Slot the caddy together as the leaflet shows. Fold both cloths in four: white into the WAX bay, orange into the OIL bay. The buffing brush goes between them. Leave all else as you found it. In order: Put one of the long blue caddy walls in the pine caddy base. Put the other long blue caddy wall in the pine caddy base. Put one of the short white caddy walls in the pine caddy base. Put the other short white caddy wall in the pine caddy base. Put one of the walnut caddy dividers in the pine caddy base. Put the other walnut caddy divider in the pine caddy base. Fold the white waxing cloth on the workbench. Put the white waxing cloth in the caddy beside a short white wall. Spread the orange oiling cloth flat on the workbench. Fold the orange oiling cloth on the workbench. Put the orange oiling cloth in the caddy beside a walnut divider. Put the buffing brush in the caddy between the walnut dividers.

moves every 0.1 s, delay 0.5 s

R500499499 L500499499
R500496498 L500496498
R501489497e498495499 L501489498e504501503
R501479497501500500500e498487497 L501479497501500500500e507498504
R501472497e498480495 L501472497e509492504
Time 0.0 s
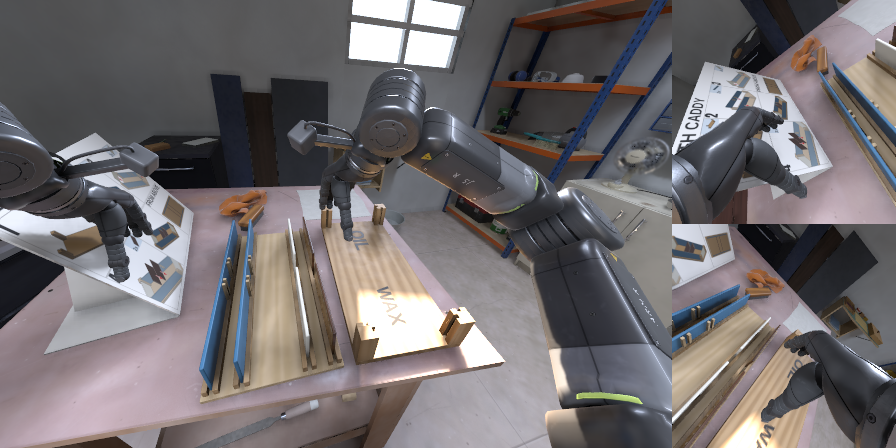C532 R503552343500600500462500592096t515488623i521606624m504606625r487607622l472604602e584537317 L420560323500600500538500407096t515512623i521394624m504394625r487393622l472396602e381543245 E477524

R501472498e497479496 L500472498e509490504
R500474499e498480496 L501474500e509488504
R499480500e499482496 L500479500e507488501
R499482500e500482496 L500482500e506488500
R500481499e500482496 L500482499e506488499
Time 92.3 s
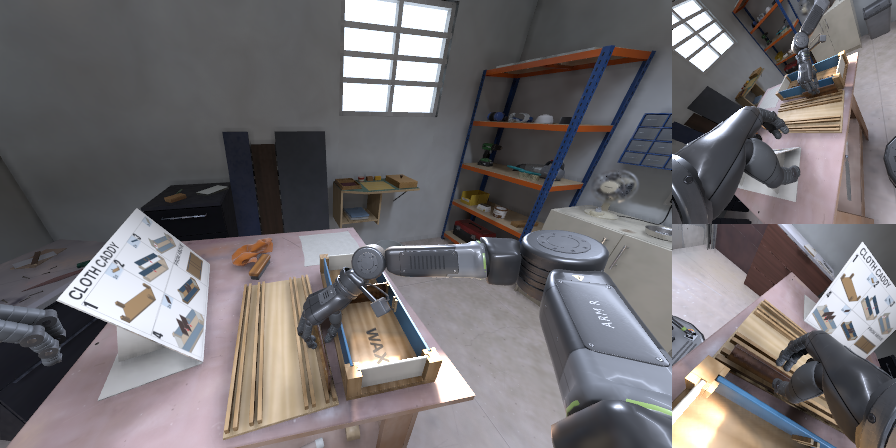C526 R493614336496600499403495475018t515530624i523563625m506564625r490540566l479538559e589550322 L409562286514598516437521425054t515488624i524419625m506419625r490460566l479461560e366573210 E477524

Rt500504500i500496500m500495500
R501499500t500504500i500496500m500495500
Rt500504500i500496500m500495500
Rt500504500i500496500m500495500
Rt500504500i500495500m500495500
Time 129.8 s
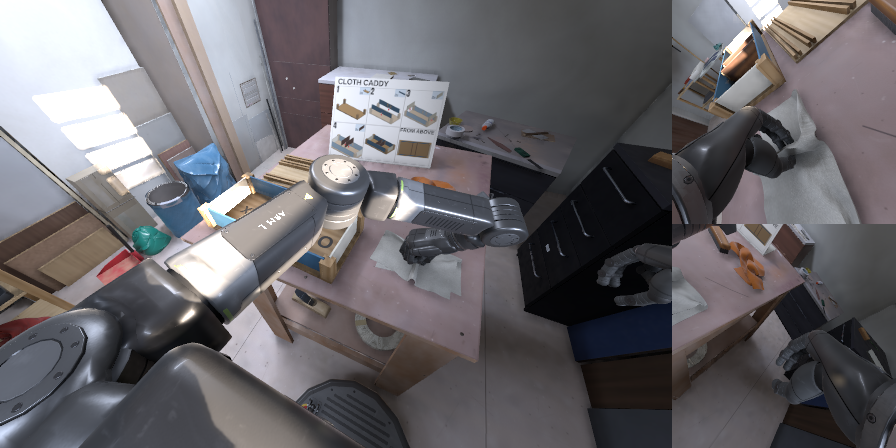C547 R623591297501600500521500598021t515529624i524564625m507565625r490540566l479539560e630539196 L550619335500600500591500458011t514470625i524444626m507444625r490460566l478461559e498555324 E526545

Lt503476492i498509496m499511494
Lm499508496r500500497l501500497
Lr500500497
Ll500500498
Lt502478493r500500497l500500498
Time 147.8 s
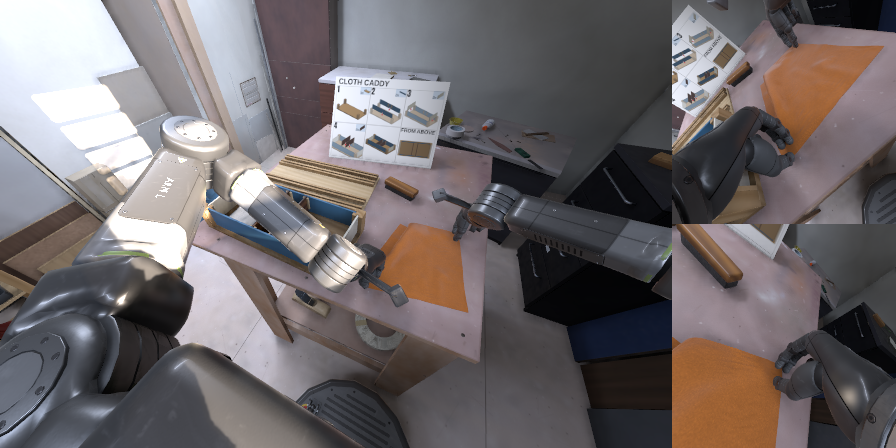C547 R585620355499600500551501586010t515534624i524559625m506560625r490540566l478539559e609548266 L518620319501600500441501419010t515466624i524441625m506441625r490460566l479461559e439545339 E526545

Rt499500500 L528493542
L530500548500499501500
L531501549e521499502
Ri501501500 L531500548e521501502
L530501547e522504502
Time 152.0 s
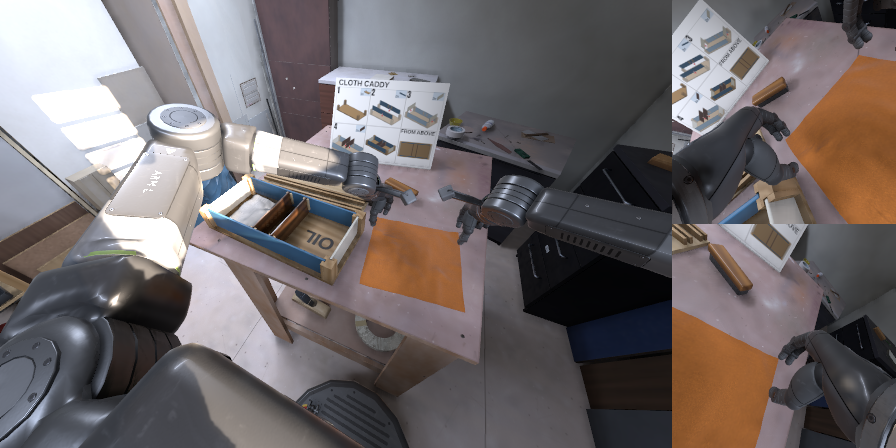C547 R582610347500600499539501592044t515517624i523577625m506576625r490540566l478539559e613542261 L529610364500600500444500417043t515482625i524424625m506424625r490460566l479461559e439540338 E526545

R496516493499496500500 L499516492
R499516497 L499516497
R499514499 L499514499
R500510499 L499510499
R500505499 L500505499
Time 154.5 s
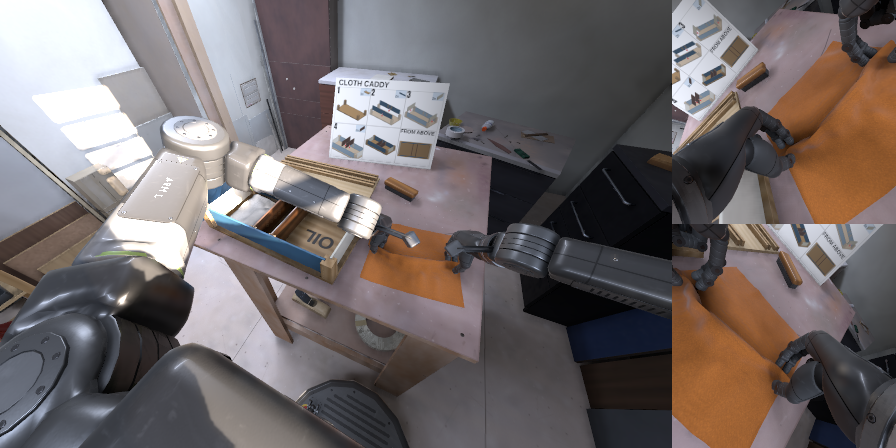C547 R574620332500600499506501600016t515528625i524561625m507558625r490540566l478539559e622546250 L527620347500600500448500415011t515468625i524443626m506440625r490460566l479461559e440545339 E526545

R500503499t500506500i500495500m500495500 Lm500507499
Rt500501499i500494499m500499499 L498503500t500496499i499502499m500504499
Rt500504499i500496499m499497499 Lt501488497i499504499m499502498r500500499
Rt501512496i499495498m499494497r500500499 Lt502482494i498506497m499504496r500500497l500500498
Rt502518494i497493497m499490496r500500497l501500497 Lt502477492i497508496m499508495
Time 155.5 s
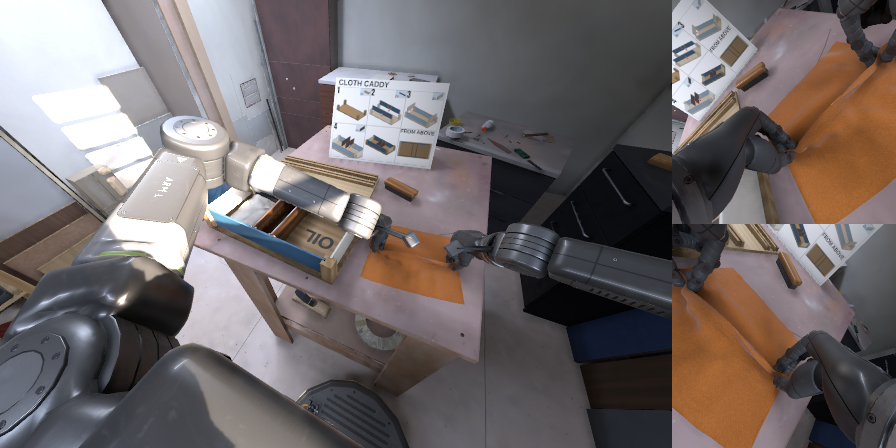C547 R574620332501600500506500600000t515535625i524550625m507549626r490540565l478539559e622546250 L526620346500600499448499415000t515464625i525450625m506448625r490460564l479461558e440544339 E526545

Rl500500498 Ll500500498
Rr500501497l500500498 Lr500499498l500499498
Rl500501498 L499503500
R501501498 L499502500l500499499
R501494497r499501499l500501499 L498494499r499499499l500499499
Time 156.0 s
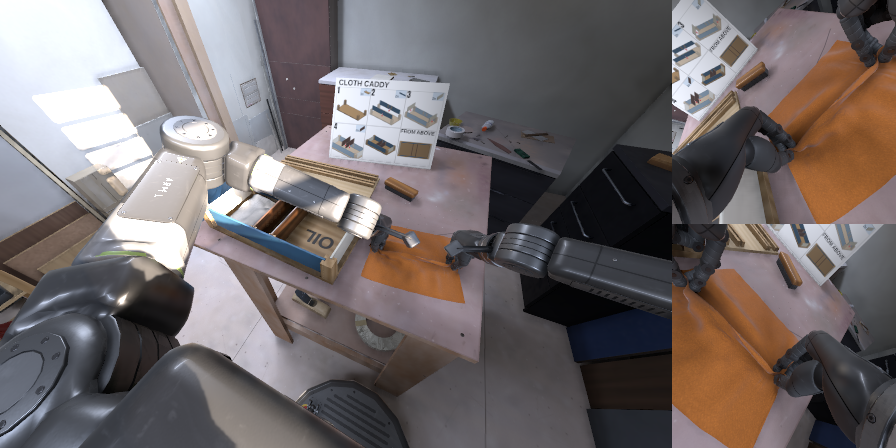C547 R574620332501600500506500600000t515537625i524550626m502547626r490540561l479540555e622546250 L526620346500600499448499415000t515463625i525449626m506448626r491460560l479461555e440545339 E526545

R501484495r499501499l500501499 L498484497
R500470492 L497469493501499500500r499499499l500499499
R497460487r500501499l500501499 L496460487r500499499
R495458479 L495458479r500498499
R494463473500500500500r500501499e504488490 L494464473e497477496
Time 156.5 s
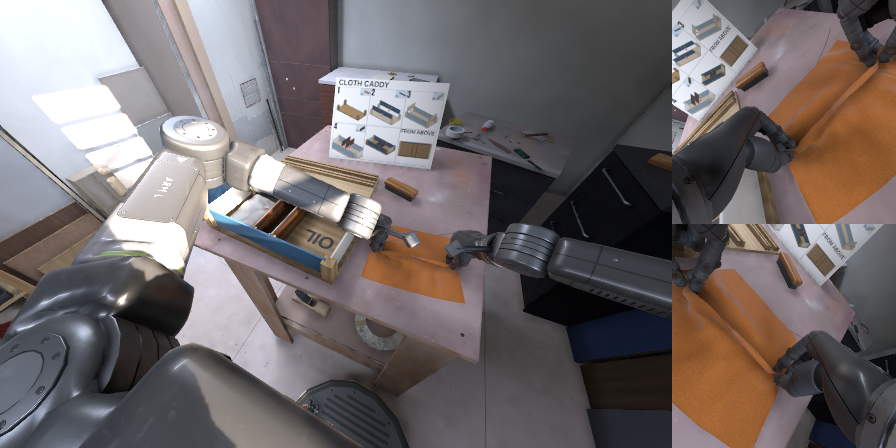C547 R574620331500600499506501600000t515537625i523551626m502547626r491541557l479540552e622546250 L526620346500600499448499415000t515463625i525450626m506448626r491459558l479459552e440544339 E526545

R493470467e507482477 L493470467e501477496
R492475463500500501500e507484476 L492475463
R492476461e506485475 L492476461
R491479463e506491477 L492480462
R493486469e504492481 L494486469
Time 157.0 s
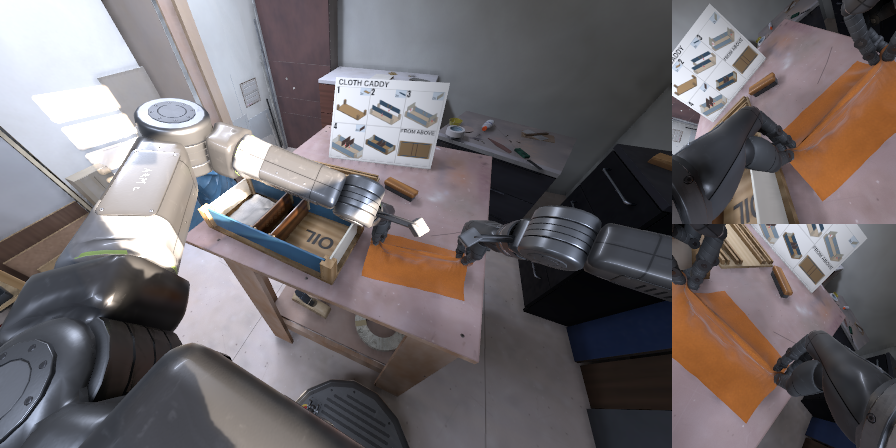C547 R573606326501600499506501600000t515538625i523551626m502547625r490542556l478542551e624539245 L525606341500600500449500414000t515463625i525450626m506448625r490458556l478458551e437537338 E526545

R497493481e503498488 L497494481
R502507502e501505501 L502507502
R507519523e498509514 L507519523
R510525535 L510524536
R511524538 L510523539
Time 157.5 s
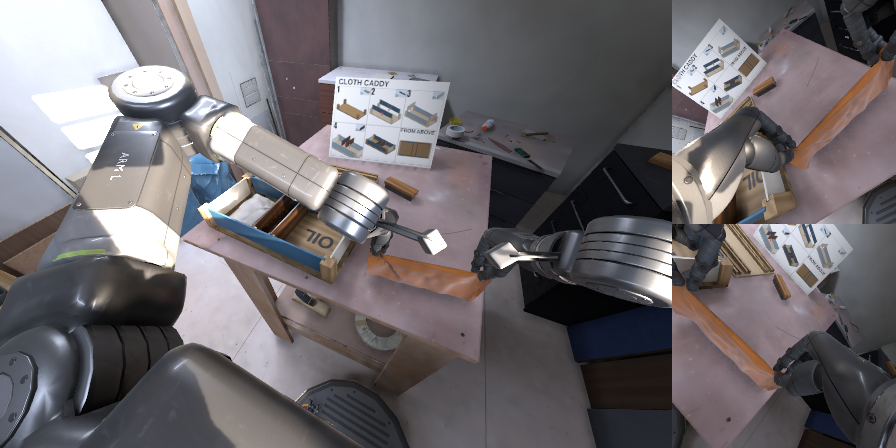C547 R569591307500600500506500600000t515538625i523551626m502547625r490543556l478542551e627532233 L521592322500600500448500414000t515463625i525450626m506448625r490457556l478458551e438527336 E526545

R511524536 L510524536
R511526533 L509527533
R510527530 L509528531
R509527529e492512521 L509527530e507515502
R509524528 L508524528
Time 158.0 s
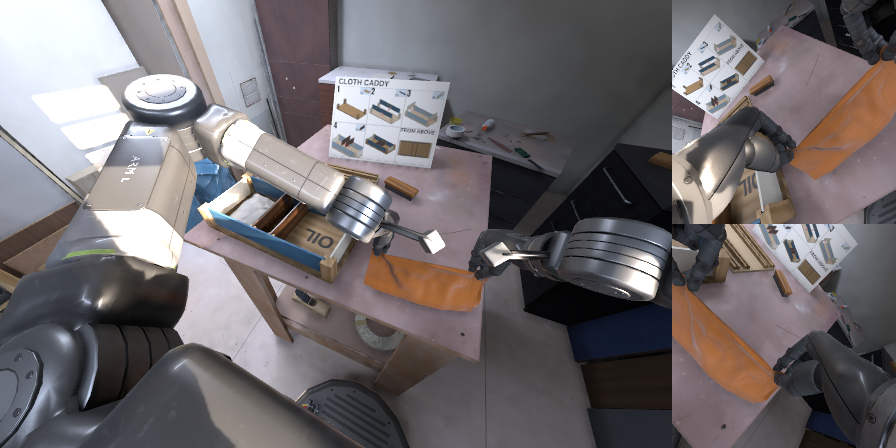C547 R571598313500600499506501600000t515538625i523551626m502547625r490543556l478542551e627534234 L523598328499600500449499414000t515463625i525450626m506448625r490457556l478458551e439530337 E526545

R508520527 L507520527
R507516522 L506516523
R505512517 L505511518
R504506510 L503506510
R501501503
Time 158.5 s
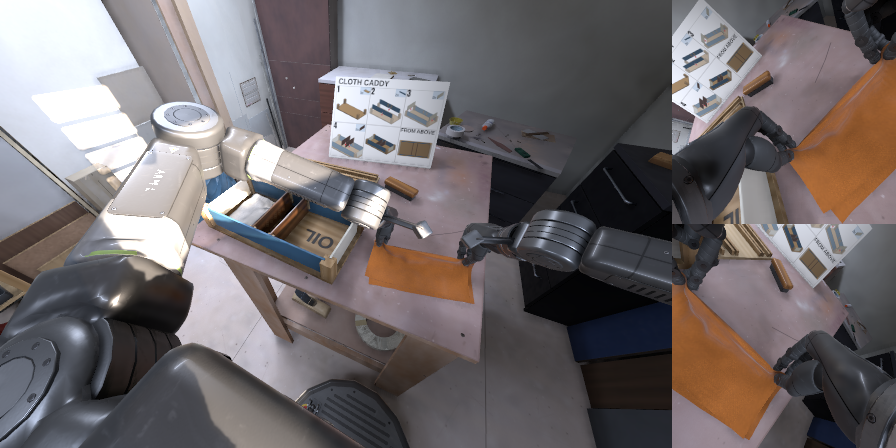C547 R577612330500600499506501600000t515538625i523551626m502547625r490543556l478542551e624541245 L528612345499600500448499414000t515463625i525450626m506448625r490457556l478458551e441539338 E526545

hold
hold
hold
Rt501516494i498492497m503494496r500500501l500500501 Lt502482493i496508496m499507496r500500501
Rt500506497i500500499m503502498r500499502l501498502 Lt501492497i499498500m500499498r500502503l501502502
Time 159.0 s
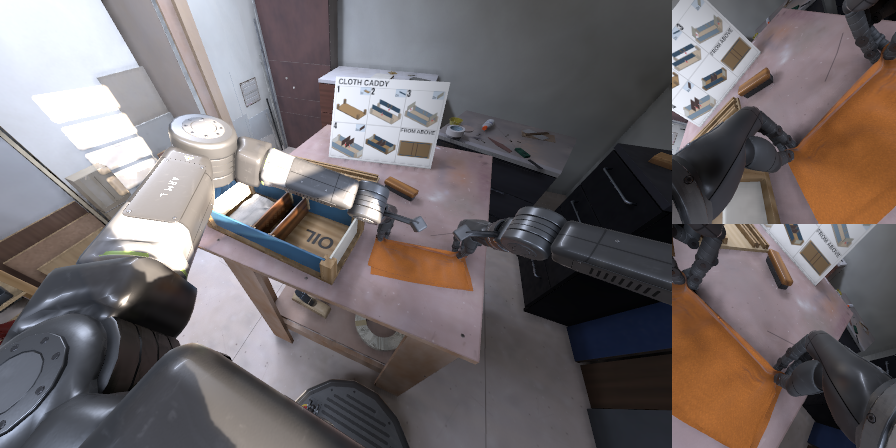C547 R580619339500600499506501600000t516538625i523551626m502546625r490543556l478542551e620546252 L531619355499600500448499414000t515463625i525450626m506448625r490457556l478458551e443544339 E526545

Rt499495499i501512501m502513500r500498506l501497507 Lt501504499i500489501m500491500r500501505l501503505
Rt499491500i500510499m501516500r500498509l501498507 Lt501509500i500487501m500488500r500501505l501502507
Rt498489500i500512499m501515500 Lt500511501i499486500m500490501r500501504l500501506
Rt499494500i500505499m501507500r500500504l500500502 Lt500506500i499495499m500495500r500500502l500500503
Rt500498500i500502500l500500501 Lr500500502l500500502
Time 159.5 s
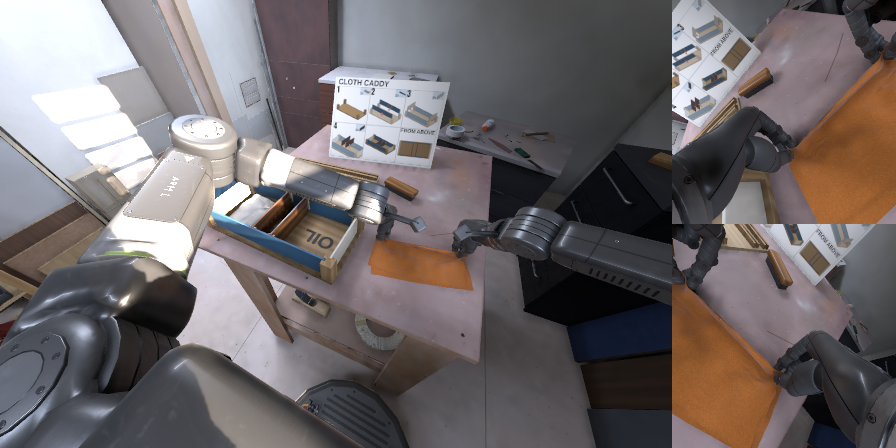C547 R580619339500600499506501600000t516539625i523551626m505547626r490542556l478542551e620546252 L531619355499600500448500414000t514462625i525449626m506448625r490457556l478458551e443544339 E526545

Rm500499500 Lr500500502
R500496500 L500494499t500504500i500496500m500496500r500500502
R500492500 L500486499t500510500i500490500m500490500
R499486499 L501477498501497500500t500515500i500486500m500486500r500501501e502485499
R499480499 L503471496500492500500i500489500m500489500r500501501
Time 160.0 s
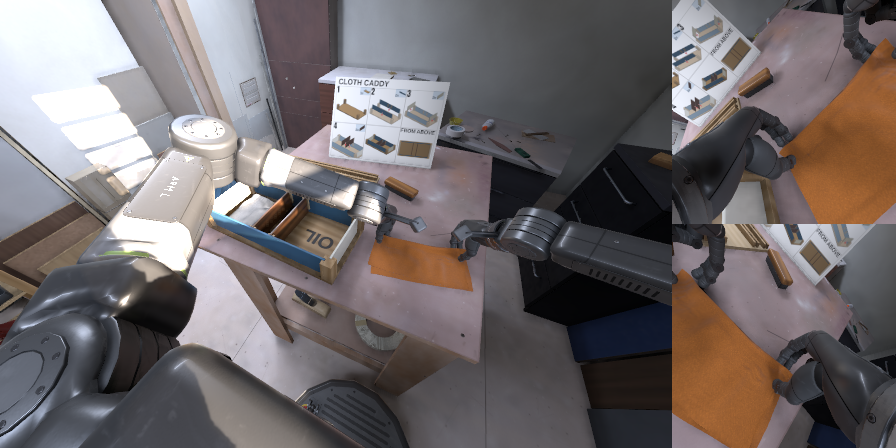C547 R580619339500600499506501600021t515529624i524565625m506565625r490540566l479539559e620546252 L531619355499600500448500414021t515471624i524435626m506435625r490459563l479461559e443544339 E526545

R502476496 L507474493500484500500
R507475492500501500500e505485489 L510487490500476500500
R514478486500502500500e508486483 L512498488500472501500m500499500
R521483480500502500500e512490475 L513501488500470501500
R524488476500502500500 L513501488501469500500e544503496
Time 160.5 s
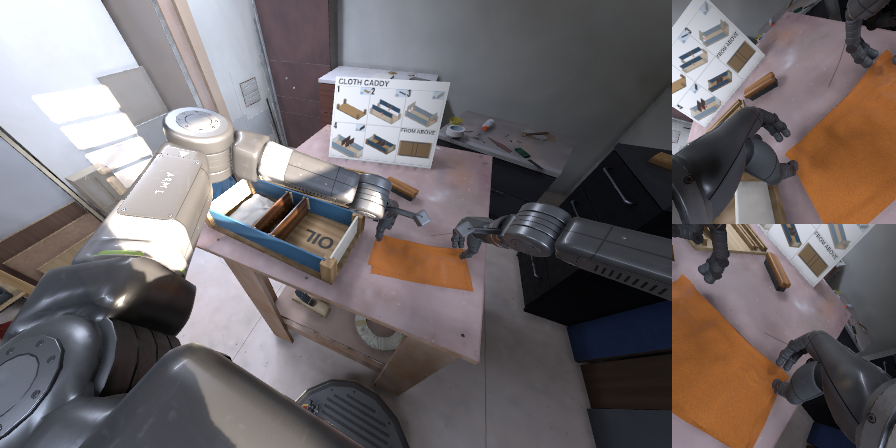C547 R580615339500600499506501600020t515529624i524564625m506564625r490540566l478539559e621545251 L531613354500600501451500413044t515482624i524423626m506424625r490460565l479461560e443541339 E526545

R525490474500503500500 L512502487501469500500e543505494
R525488475 L512500488501469500500e541506492
R524490475499502500500 L512502488500470500500e539511491
R524489476499503500500 L512501489500470500500e538510489
R524490475 L511502488500469500500
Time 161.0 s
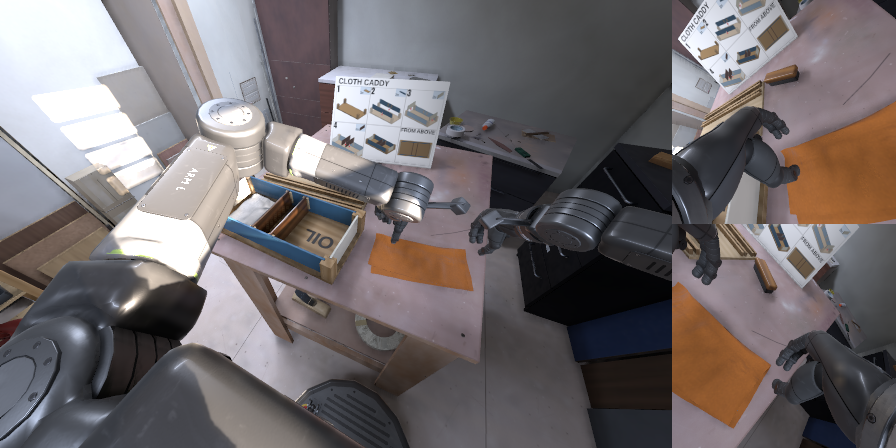C547 R585605334500600500508500600020t515529624i524564625m506564625r490540566l478539559e624538244 L536608350499600500488500401052t515487624i524420626m506420625r490460566l479461560e458538338 E526545

R524489475500502500500 L511501488500470500500e534506486
R524489475500503500500 L511501488500470500500e534503484
R524490475500503500500 L512500489501470500500e531513484
R524490476500502499500 L511501489501470500500
R524490476500502499500 L510504489500470500500
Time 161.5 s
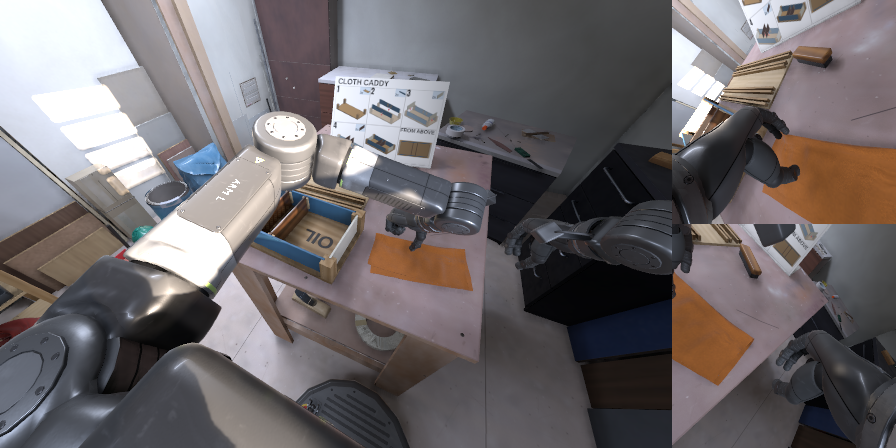C547 R599600320500600499513501599020t515529624i524564625m506564625r490540566l478539559e629537228 L543609344499600500546500411052t515487624i524420626m506420625r490460566l479461560e478542334 E526545

R523489476500503500500 L510506490500471500500e526507481
R521490478 L508512491500478500500e523506483
R519491480499502500500 L504517495501487499500e515508489
R515492485 L500521498500495499500e506516495
R510494489 L498518500e501518498
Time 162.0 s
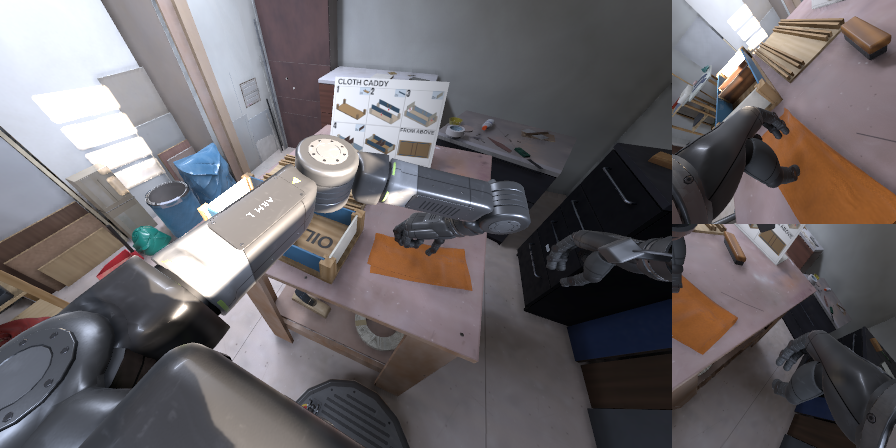C547 R612596308500600500517500599020t515529624i524564625m506564625r490540566l478539559e631538211 L549610338499600500585501447052t515487624i524420626m506420625r490460566l479461560e494548327 E526545

R505497493500501500500 L499513500e502516497
L499505500500500500500
L499504499
hold
Lt500500501
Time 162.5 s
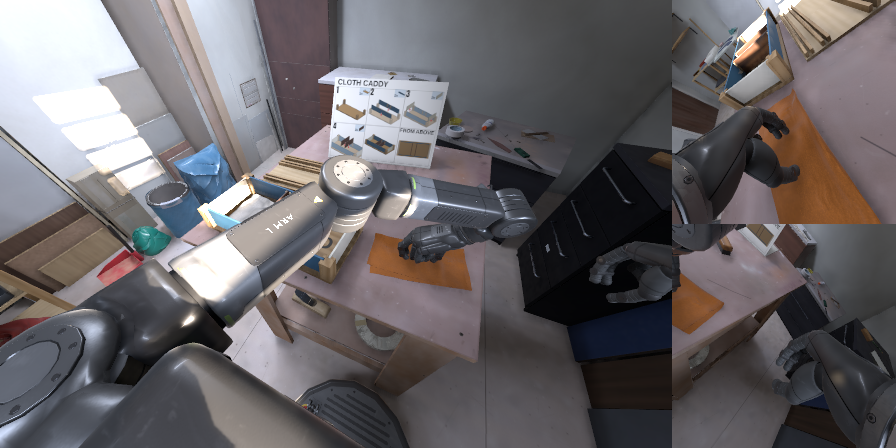C547 R622592298500600499521501598020t515529624i524564625m506564625r490540566l478539559e631541198 L552618335499600500596501473052t515487624i524420626m506420625r490460566l479461560e502553321 E526545

hold
Li500499500
R498498501 Lm500500501
R498498502
hold
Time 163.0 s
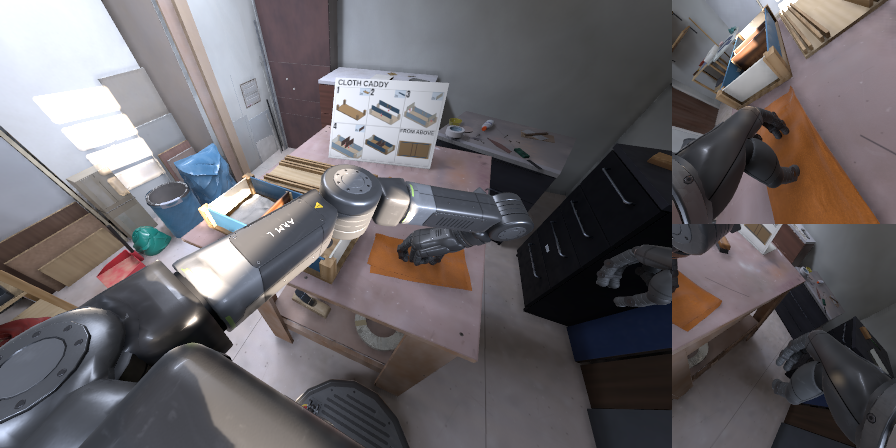C546 R623592297500600500522500598020t515529624i524564625m506564625r490540566l478539559e631541196 L553620336499600500596501473052t515487624i524420625m506420625r490460566l479461560e502557321 E526545

hold
hold
Lt500496500i500504500m500505500
L499503500t500495500i500505500
Li500505500m500505500
